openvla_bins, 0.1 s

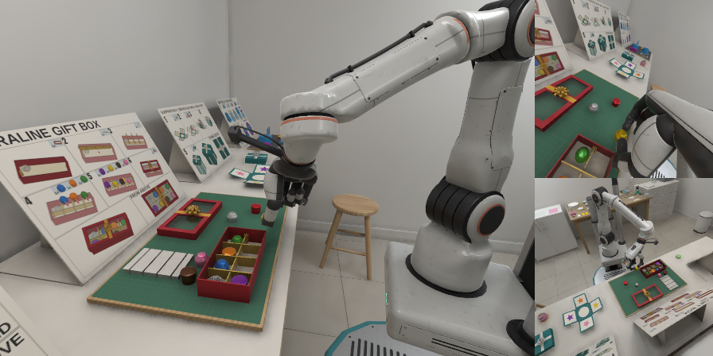R 3 96 624, -23 91 35, 15 -32 94, 8, tips 24 44 154, 25 85 156, 9 63 96, -14 59 85, -30 57 77. Base. Camera 358, 3 -94 -33

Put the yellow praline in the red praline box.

122 132 111 128 128 128 0 128 128 128 128 128 128 128 128 128 128 128 128 128 128 128 128 128 128
